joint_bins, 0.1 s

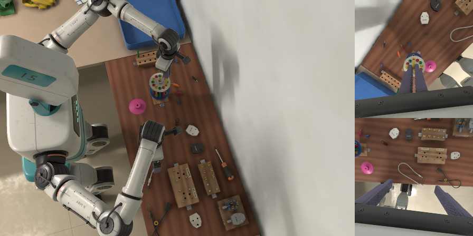R joints 119 45 -92 104 -65 102 -119, 410 -200 311, 0 0 -100, 0 -100 0, 128. L joints 119 25 -110 76 -63 91 10, 524 149 273, 0 0 -100, -60 -80 0, 7. Torso joints 291. Base. Camera 366 -513 1514, 12 34 -93, 98 -19 6

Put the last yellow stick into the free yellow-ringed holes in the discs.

128 128 128 128 128 128 128 255 126 129 127 130 127 126 129 0 128 128 128 128
